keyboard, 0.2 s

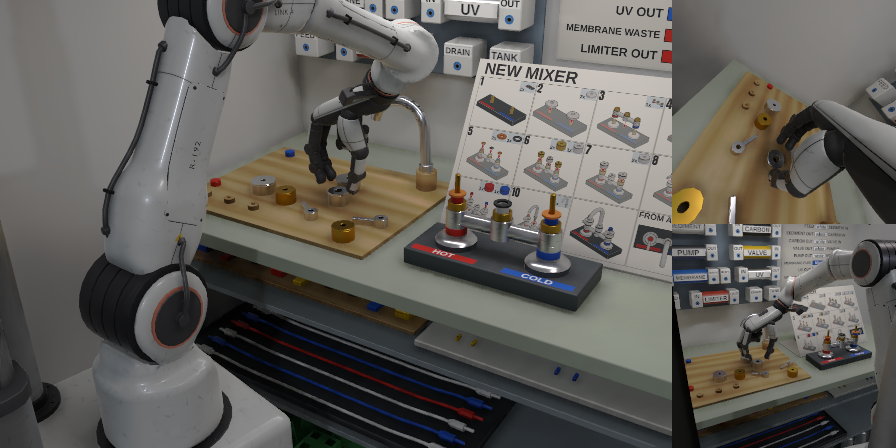R -16 527 1293, -4 100 3, -66 -5 75, 49, tips 21 32 176, 33 102 178, 9 102 178, -14 58 93, -31 55 84. Base. Camera 587, -2 43 90, 100 4 0

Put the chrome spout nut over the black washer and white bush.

> f16 x1
